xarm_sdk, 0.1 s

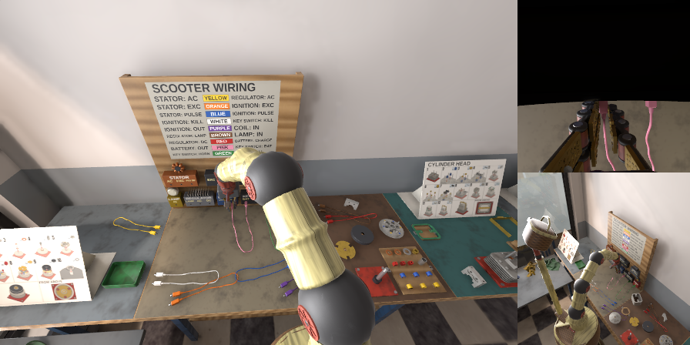R 720 121 93, 21 -5 -98, -19 -98 1, 11. Base. Camera 61 171 863, 73 -21 -65, -27 -96 0
arm.set_servo_cartesian([720.3, 121.3, 93.4, 179.7, -12.4, -11.1])
arm.set_gripper_position(73)
base.move(0.0, 0.0, 0.0)

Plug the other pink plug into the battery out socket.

arm.set_servo_cartesian([735.3, 118.2, 94.7, 180.0, -14.0, -11.2])
arm.set_gripper_position(2)
